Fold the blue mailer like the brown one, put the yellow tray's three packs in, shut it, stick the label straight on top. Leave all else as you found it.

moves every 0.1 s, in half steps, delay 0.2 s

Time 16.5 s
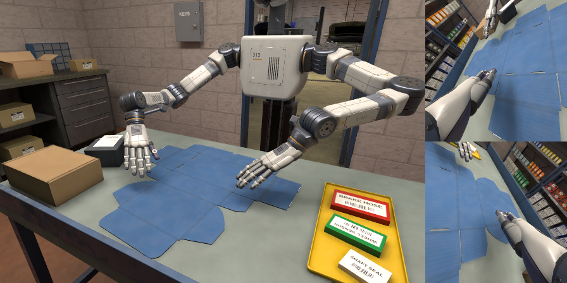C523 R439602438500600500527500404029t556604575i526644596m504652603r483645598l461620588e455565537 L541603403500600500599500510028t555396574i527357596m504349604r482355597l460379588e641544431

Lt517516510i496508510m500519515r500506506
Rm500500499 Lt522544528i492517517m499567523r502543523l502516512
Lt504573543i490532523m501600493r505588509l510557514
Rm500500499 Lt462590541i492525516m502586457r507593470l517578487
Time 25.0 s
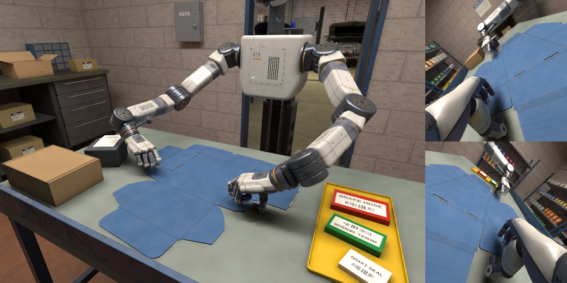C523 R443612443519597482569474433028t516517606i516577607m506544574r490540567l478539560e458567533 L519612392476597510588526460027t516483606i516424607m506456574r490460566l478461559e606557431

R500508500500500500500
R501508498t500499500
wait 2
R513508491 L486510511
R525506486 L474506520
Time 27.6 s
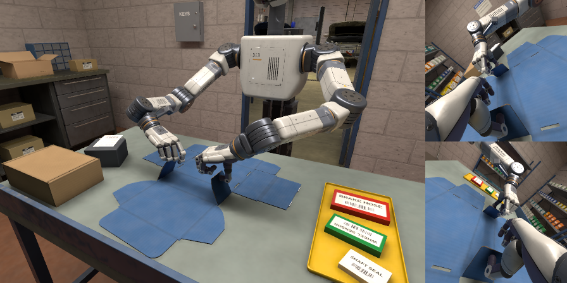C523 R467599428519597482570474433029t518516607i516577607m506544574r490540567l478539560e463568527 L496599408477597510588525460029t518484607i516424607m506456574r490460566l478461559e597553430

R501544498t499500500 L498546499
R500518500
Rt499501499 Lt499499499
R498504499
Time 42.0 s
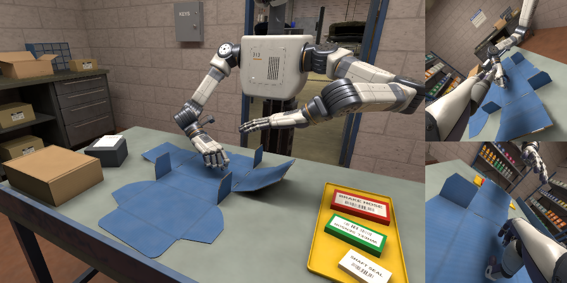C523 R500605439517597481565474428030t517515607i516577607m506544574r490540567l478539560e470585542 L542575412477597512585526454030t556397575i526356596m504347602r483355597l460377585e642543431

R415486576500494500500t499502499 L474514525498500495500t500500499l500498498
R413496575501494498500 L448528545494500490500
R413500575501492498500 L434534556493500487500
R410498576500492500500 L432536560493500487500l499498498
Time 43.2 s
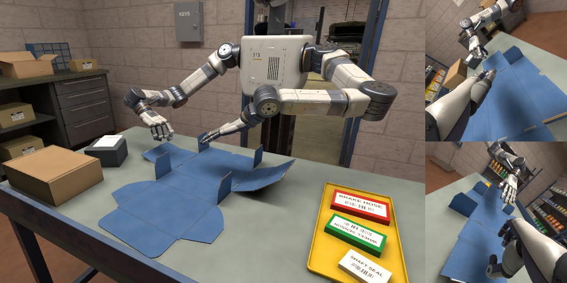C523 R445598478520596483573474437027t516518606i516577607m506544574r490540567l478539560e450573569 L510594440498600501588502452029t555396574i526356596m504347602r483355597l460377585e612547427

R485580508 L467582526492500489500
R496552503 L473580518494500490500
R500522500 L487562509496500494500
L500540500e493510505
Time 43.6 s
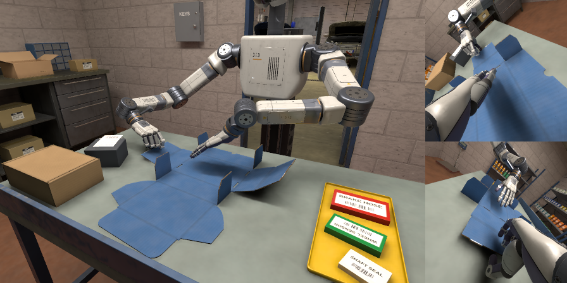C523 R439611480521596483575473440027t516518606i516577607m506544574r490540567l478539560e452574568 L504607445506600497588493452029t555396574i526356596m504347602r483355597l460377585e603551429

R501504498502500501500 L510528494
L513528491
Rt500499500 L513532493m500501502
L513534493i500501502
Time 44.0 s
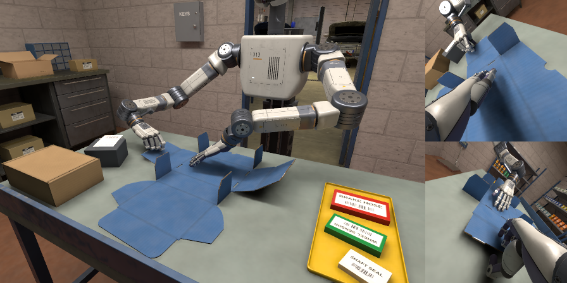C523 R440612480520597484575474439027t516518606i516577607m506544574r490540567l478539560e452575568 L503615445506600496588493452032t555396574i526356596m505343597r483355597l460377585e600554430

Rt500498501 L510530494m500505507
Li500505505r499502503
L506522496i500506507m499508511
R498504499t501499500 Lm499509512r499504505
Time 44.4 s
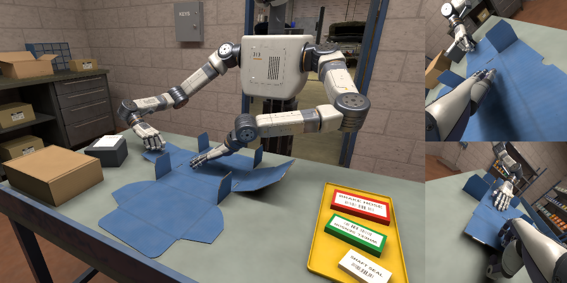C523 R440612480520597484575474439028t515517607i516577607m506544574r490540567l478539560e452575567 L504617444502600497588497452035t555396574i527352592m505339592r483351592l460377585e603556431

Li500505506m499510514r499505507
R508504493 Li500506507m499512515r499506507
R523504480 Lm499514516r499507508
R535484475 Li500506507m499517519r499506507
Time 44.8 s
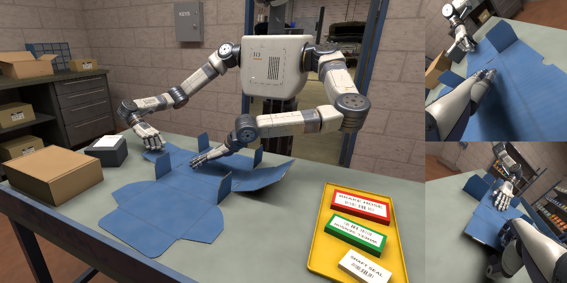C523 R440612480520597484575474439028t516517607i516577607m506544574r490540567l478539560e452575568 L504617444501600497588498452035t555396574i527353592m505340593r482351593l460377585e603557431

R533450474t501500500 Lm499515517r500507508
R531420473 Li501506507m499517519r500507508
R534410472t500501500 Lm499518519
R543416468 Li501506507m499516518r499507507
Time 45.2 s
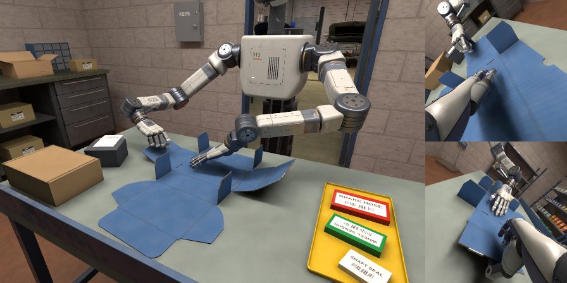C523 R446606476520597484575474439029t517516607i516577607m506544574r490540567l478539560e453575567 L504617445501600498588498452033t555396574i527355595m504342596r482354596l460377585e603557431

R550424463 Li500506507m499517518r499507507
R557438457t499501499 Lm499518518
R561448455 Lr500506506
R564462454
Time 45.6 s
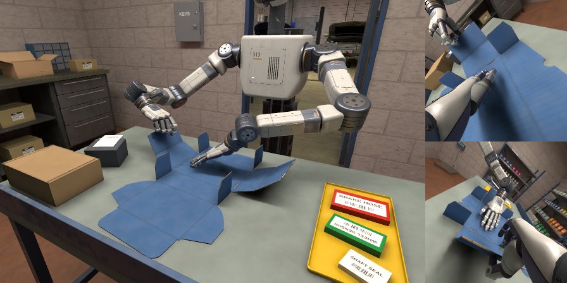C523 R457588469520597484575474439028t516517607i516577607m506544574r490540567l478539560e451572561 L503616445500600498588499452031t555396574i527357597m504343598r482356598l460377585e604557431

R558474456 Lm499519518r500504505
R541488467 Lm499519518
Li500504504m499520518r500504504
R483504507r500500499 Lm499520518
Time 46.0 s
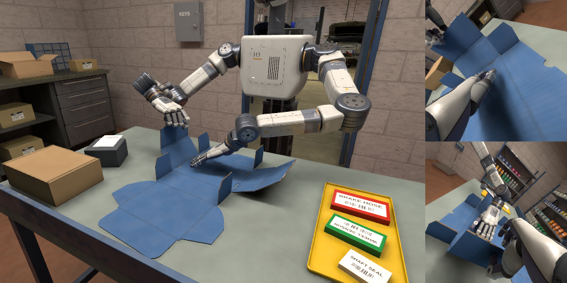C523 R469581462520597484575475439028t516517606i516577607m506544574r490540567l478539560e452572554 L504616444499600498588499452030t555396574i527358598m504344599r482356599l460377585e604557431

R443504534 Lm499521519r501505504
R419488549 Li500503503m499522519r501503503
R416464551
R455460553 Li501502502
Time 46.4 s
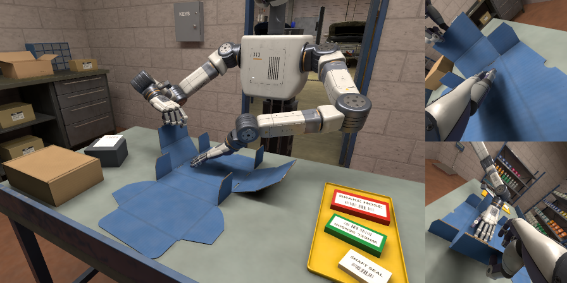C523 R462581466520597484575474439027t516518606i516577607m506544574r490540566l478539560e451571556 L503616444499600498588500452030t555396574i527358598m504345600r482357599l460377585e604557431

R515482559 Lm499522519r501502502
R563506566e504514581 Lm499523520r501501502
R577514568 Li500501502r500501501
R581514566 Li500501501
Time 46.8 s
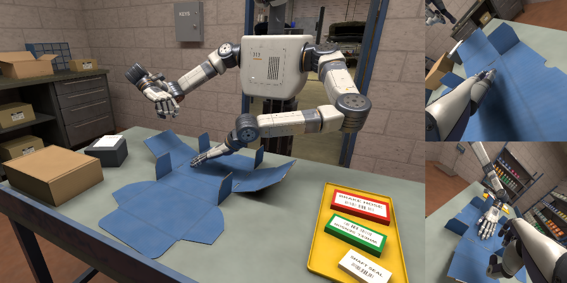C523 R458575478520597484575474439027t516518606i516577607m506544574r490540566l478539560e448568565 L503616444499600498588500452029t555396574i527358598m504345600r482357599l460377585e604557431

R586516557 Lm499524521
R593518542 Li500501501r501501501
R597522525 Lm499525522r501500501
R600524510 Li500501501m499526522r501500500
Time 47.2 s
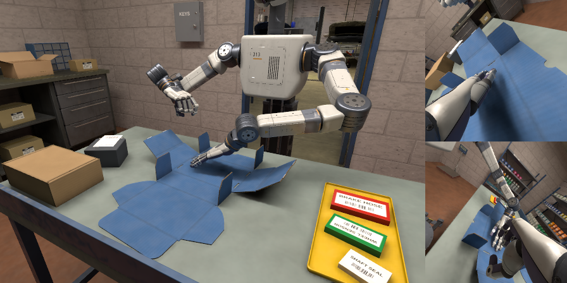C523 R478578492520597484575474439027t516518606i516577607m506544574r490540566l478539560e451572585 L504616444499600498588499452030t555396574i527357597m504345599r482356599l460377585e604557431

R602528502
R590542499 Lm499527523
R571566493 Lm499528523
R539590489
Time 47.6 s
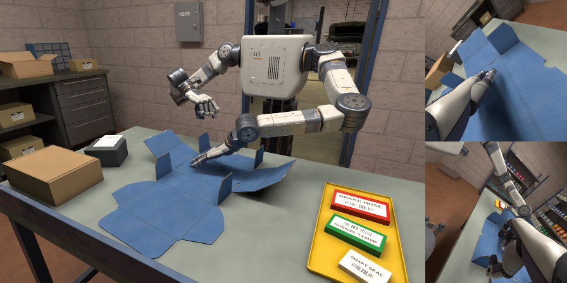C523 R499584494520597484575474439027t516518606i516577607m506544574r490540566l478539560e455577586 L504616444499600498588500452030t555396574i527357597m504345600r483356599l460377585e604557431

R510602485 Lm499528523r500499499
R496586487 Lr500499498
R495544493 Li500500501r500499498
Li499500500r500499498
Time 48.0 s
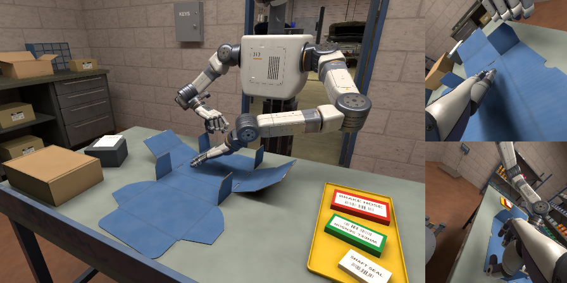C523 R504602492520597484575474439027t516518606i516577607m506544574r490540566l478539560e462583589 L503616445499600498588500452030t555396574i527357598m504345600r483356599l460377585e604557431

R497502496 Li500501500r500499497
Li500501500m499529523r500499497
R496502494 Lr500498495
R489498472 Li500499498r499497494
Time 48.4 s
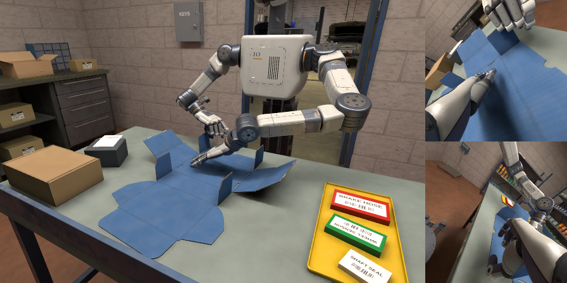C523 R503603492520597484575474439027t516518606i516577607m506544574r490540566l478539560e462584589 L503616445499600498588500452030t555396574i526358598m504345600r483356599l460377585e604557431

R482492451 Lr499495492
R479480449 Lm500528523r500499500
R478472460 Li501499497r500501503
R474468462 Li502499497r501503505
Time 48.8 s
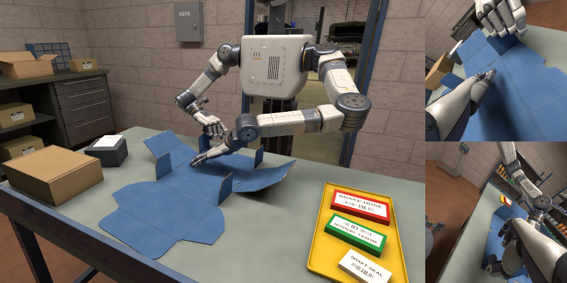C523 R502602486521597484575474439027t518518606i516577607m506544574r490540566l478539560e462584584 L503616444499600498588500452029t555396574i525358599m502346601r482352593l460377585e604557431

R472470459t497500500 Li502499496m504528522
R468476452t496500500 Li502498495r500501501
R467482450t495500500 Li502496493
R465490449t494499500 Li500499499
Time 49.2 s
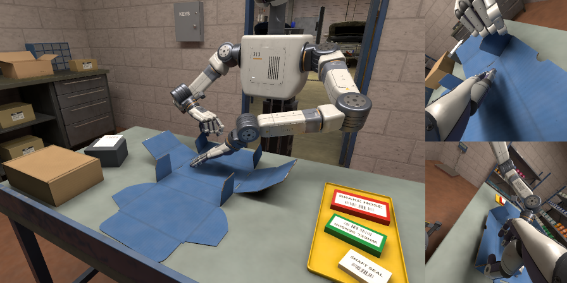C523 R498595480520597484575474439028t519517606i516577607m506544574r490540566l478539560e460583576 L504616444499600498588500453029t555396574i527357597m500346601r483354597l460377585e604557431

R464500446 Li499502504m506527522
R464510446t494499500 Li499502504m507527522
R465520449t495498500
R467528454 Lm508527522
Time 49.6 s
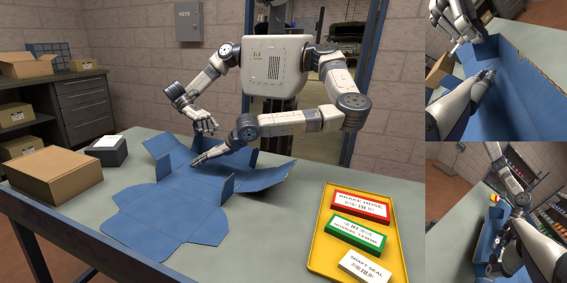C523 R492591470520597484575475439027t516518606i516577607m506544574r490540566l478539560e458581566 L504616444499600498589500453030t555396574i527356596m500346601r482355597l460377585e604556431

R474530462 Lm508528522
R484528474t501497501 Lm509528522
R495518488t503496501
R503484504 Lm509528522
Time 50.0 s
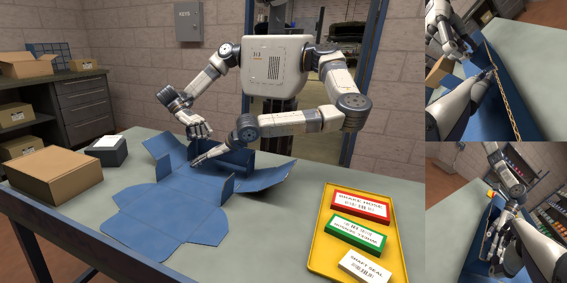C523 R486594462519597484575475439027t512518606i516577607m506544574r490540566l478539560e458580557 L504616444499600498589500454030t555396574i527356597m502346601r482355597l460377585e604556431

R503452508498498499500t502497501 Lm510528522
R479450487492498507500t502498500
R450476461488498519500t502500500
R434496444486500524500t501501499
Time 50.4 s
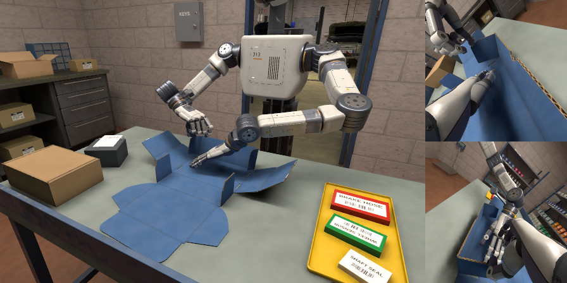C523 R486587462517597482576475440030t515515607i516577607m506544574r490540566l478539560e456578556 L503616444499600498589500454030t555396574i527356597m504346601r482355597l460377585e604557431

R431502442486500524500t500502499 Lm508528522
R431502442486500524500
R430500444486498527500
R431498442486498527500
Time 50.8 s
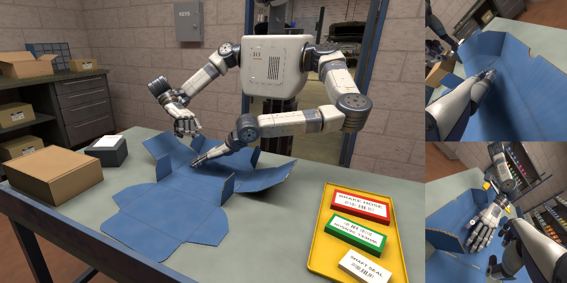C523 R472586450501596473580483443028t516517606i516577607m506544574r490540566l478539560e455573549 L503616443499600498589500454030t555396574i527356597m505346601r482355597l460377585e604556431

R435500447486500524500
R459502466490500515500
R482502486
hold
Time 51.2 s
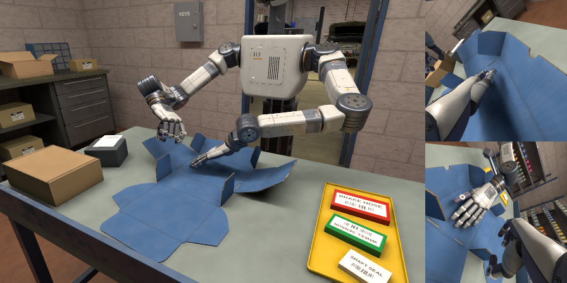C523 R459586440487593465583491445027t516518606i516577607m506544574r490540566l478539560e454569543 L503616443499600498589500454030t555396574i527356597m505346601r482355597l460377585e604556431

R498502499 Lm507527522
hold
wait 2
R497506496 Lm507528523
Lm507529523
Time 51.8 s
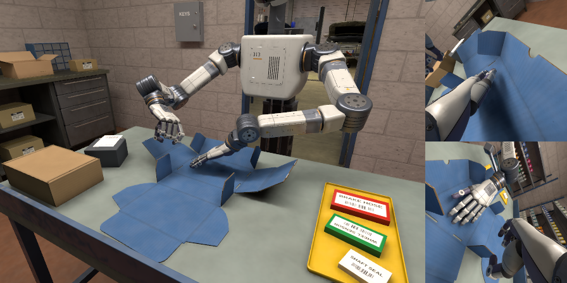C523 R459585440486592464583491445027t516518606i516577607m506544574r490540566l478539560e454569543 L504616443499600498589500454030t555396574i527356597m505345600r482355597l460377585e604557431

hold
hold
R486508475499500502500t501505500i501495500
R475516452 Lm507529523
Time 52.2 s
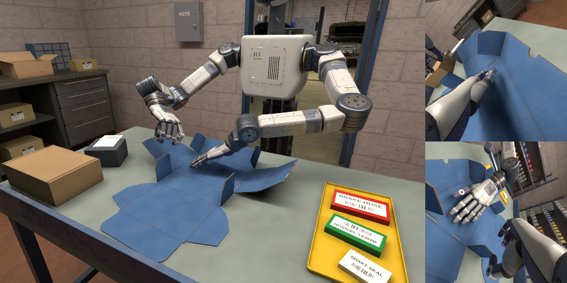C523 R459586440486592464583491445027t516518606i516577607m506544574r490540566l478539560e454569543 L504616443499600498589500454030t555396574i527356597m505346601r482355597l460377585e604557431

R472524441497498501500 Lm507530523
R474530444496498503500i500495500
R478542460496498503500t500501500i500495500
R486554475496498503500t500501500i500495500
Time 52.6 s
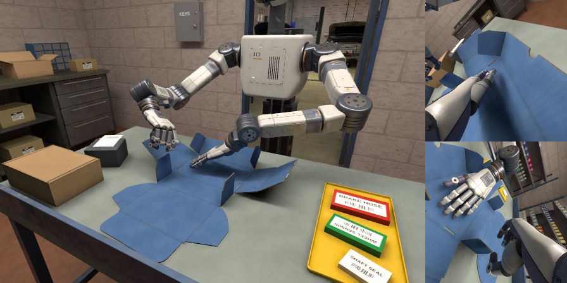C523 R454590430485592463584491446020t517522606i517571607m506544574r490540566l478539560e457566534 L503616443499600498589500454030t555396574i527356597m505346601r482355597l460377585e604557431

R493566487496498503500t500496500i501495500
R496566494496498503500i501495500
R496544498i501495500
Ri500495500
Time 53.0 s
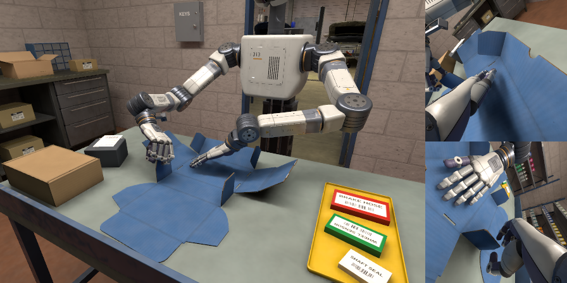C523 R453600426484591461584491447018t517521606i518566607m506544574r490540566l478539560e460568532 L503616443499600498589500454030t555396574i527356597m505346601r482355597l460377585e604557431

Ri500495500
Ri500495500 Lm506529522
Ri501495500
Ri501495500
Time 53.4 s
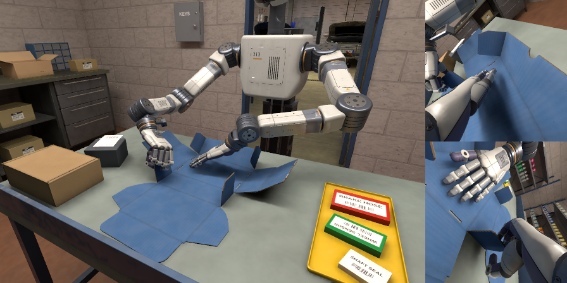C523 R452603426484590460585491447018t517519606i518560608m506543574r490540566l478539560e461570532 L503616444499600498589500454030t555396574i527356597m505346601r482355597l460377585e604557431

Ri501495500
Ri500495500 Lm506529522
Rt500503500i500498499l501500499
Rt500511498i501493495m500500498r500500498l501500498
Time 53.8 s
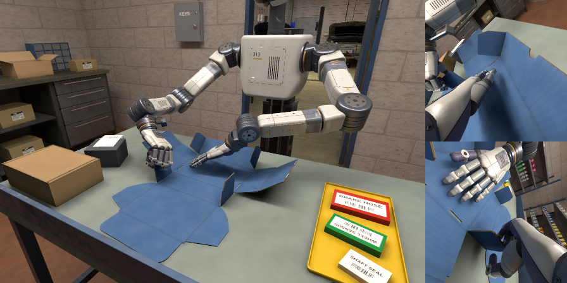C523 R452603427484590460585491447014t517519606i519553608m506543574r490540566l478539560e461570532 L503616444499600498589500454030t555396574i527356597m505346602r482355597l460377585e604557431

Rt501519495i503487490m500500497r500500497l501500497
Rt502522492i504483488m500500497r500500497
Rt502519492i503485491m500500497r500500497l501500497
R500500500t503519491i504484490m500500497r500500497
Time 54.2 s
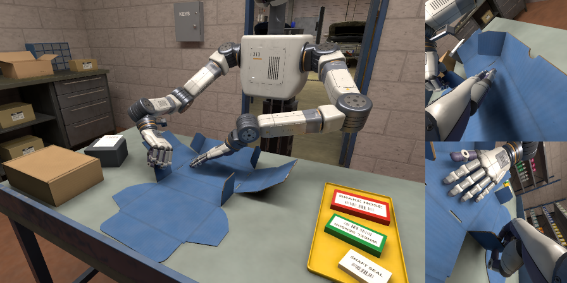C523 R452603427484590460585491447000t517531605i520546603m506543571r490540564l479539557e461570532 L503616444499600498589500454030t555396574i527356597m505346602r482355597l460377585e604557431

R506492510i504483488m500500497r500500497l500500498
R512482520t503518488i504482485m500500497r500500497l500500498
R519476530m500500497l500500498
R525476535i505482483m500500497r500501497l500501498
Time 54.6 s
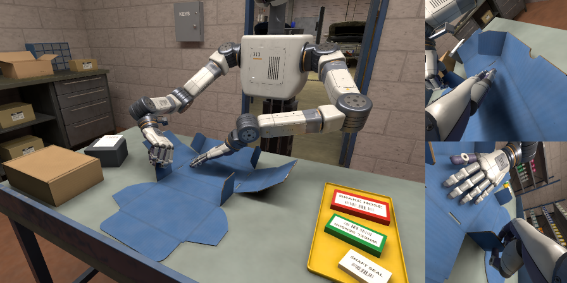C523 R454601429484590460585492447000t517533608i520547607m506544568r490540560l479540555e460571535 L503616444499600498589500454030t555396574i527356597m507346602r482355597l460377585e605557431

R528480537
R531486536t502518486m500500497l500501498 Lm498528522
R532494539 Lm496528522
R534504540i505482482m500501498r500501499l500501499 Lm494527522
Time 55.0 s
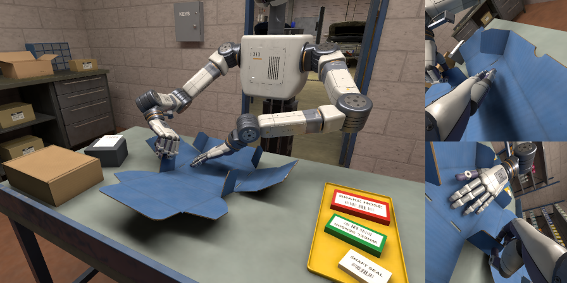C523 R459597436483590460584492447000t517533608i520547607m507544565r490541558l479541552e458573542 L504616444499600499588501453029t555396574i527356597m514347602r482355597l460377585e605557431

R533516541 Lm492527522
R531528540 Lm491527522
R528536539t502516488i505480481m500500499r499501499 Lm491527522
R524544532 Lm491527521
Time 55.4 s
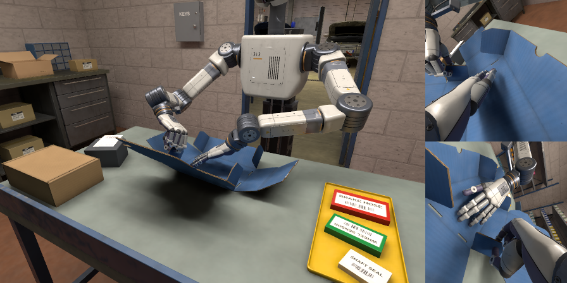C523 R464596443483590459584492447000t517534607i520548608m507545563r490542557l478541551e457576548 L504616445499600499588501452029t555396574i527356597m513347602r482355597l460377585e605557431

R513550518 Lm491527521
R502552505 Lm491527521
R495548497t503516488i505481483
R493546492 Lm493526520
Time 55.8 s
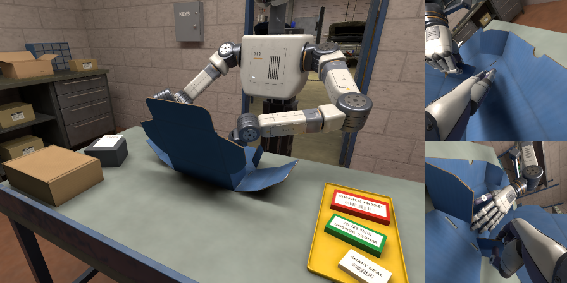C523 R469599449483589458584491447000t517534607i520548608m507546561r490542556l478542551e458579556 L504616445499600498587500452029t555396574i527356597m507348603r482355597l460377585e604557431

Lm495526520
hold
hold
Lm499525520
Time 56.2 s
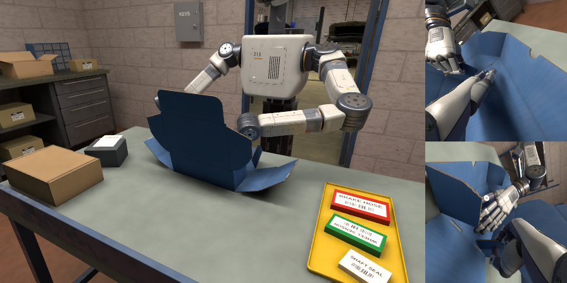C523 R469600449483589458585491447000t517534607i520548608m507546560r490542556l478542551e458580557 L504616445499600498588500452029t555396574i527356597m502347603r482355597l460377585e604557431

L502512492
L497476496
L498442495499500484500m501524519
L506424492508504497500m502521515
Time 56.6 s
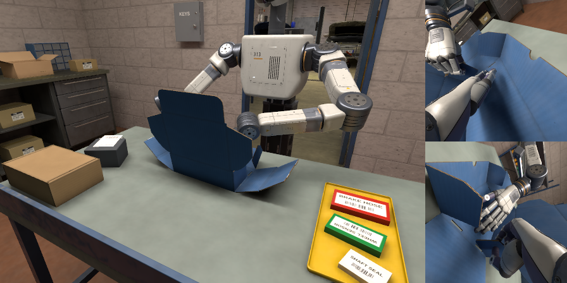C523 R469601449483589458585492447000t518535607i520548608m507546560r490542556l478542551e458580557 L504614445500600497588499452028t555396574i527356597m500350606r482355597l460377585e604556431

L522422488515504510500m503502502
L540436487517504515500m503484489
L558456487518504518500m503478483e580496498
L573480488520506519500m501483485e596504506
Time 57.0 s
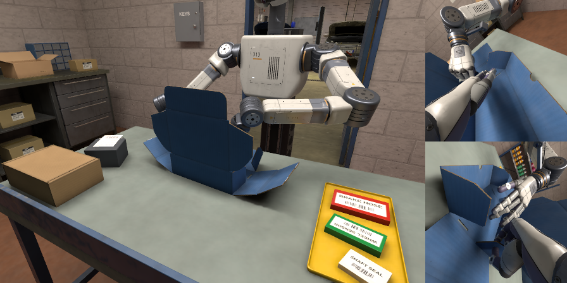C523 R469602448483589458585492447000t517534607i520548608m507546560r490542556l478542551e458580556 L508598444496600505586506450019t555396574i527356597m503367620r482355598l460377585e611551429

L581496490520504519500m500491492
L584504493520504519500m500494494
L585506491520504519500
L585508491520506519500
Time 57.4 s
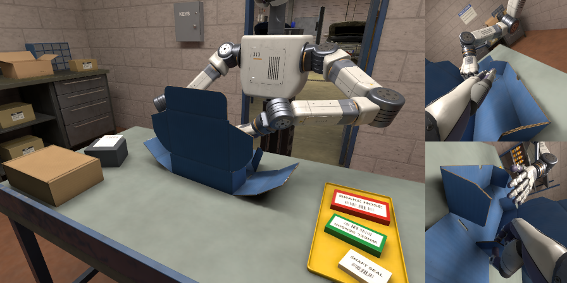C523 R469602448483589458585492447000t517534607i520548608m507546560r490542556l478542551e458580557 L524595443482597518583525449029t555396574i527356597m504348604r482355597l460377585e631553431

L568528490517504515500m500500499
L539560486512504511500m500501500
L507568477508502506500
L485544472m500496495
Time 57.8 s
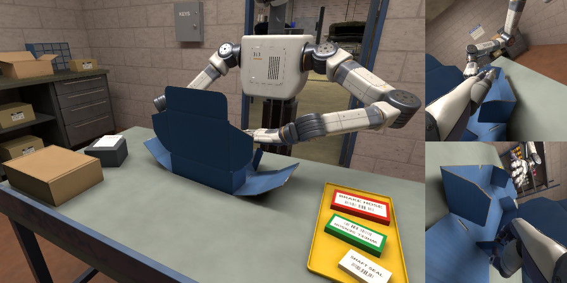C523 R469602448483589458585492447000t517534607i520548608m507546560r490542556l478542551e458580557 L537598442473592528578539450028t555396574i527356597m504350606r482355597l460377585e643556436

L476520468
L474510467e468502488
L475510465
L475512465
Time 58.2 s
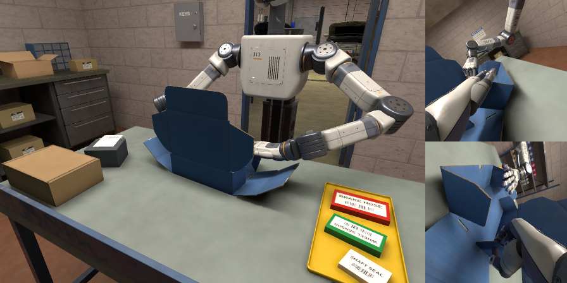C523 R469602449483589458585492447000t517534607i520548608m507546560r490542556l478542551e458580557 L535606437471590531576542451028t555396574i527356597m504350607r482355597l460377585e640561438

L476518468t500500501m500501500
L476524468t497499502m500497496
L477532470t499501503
L479538471t498501503
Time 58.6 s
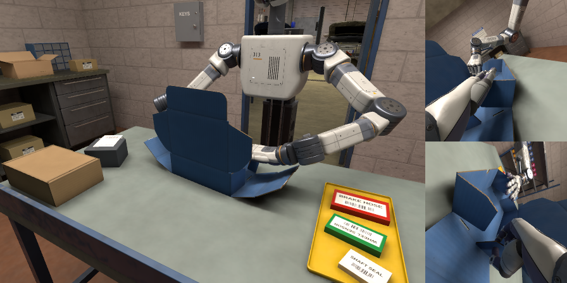C523 R469602449483589458585492447000t517534607i520548608m507546560r490542556l478542551e458580556 L531606431470590531576542451026t557396572i527356597m504352608r482355597l460377585e633562436

L483540480501502498500t500502503
L488532492504502497500t501502503
L495534502504502497500
L500536504501502498500t503503504
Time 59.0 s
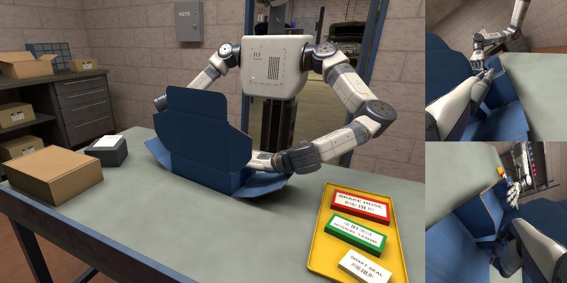C523 R469602449483589458585492447000t517534607i520548608m507546560r490542556l478542551e458580557 L526609426471590533576543451026t553394573i527356597m504350606r482355597l460377585e625564435

L499540506t502503504l501500500
L495542509t502503504
L495542509t507505504
Ll499500499
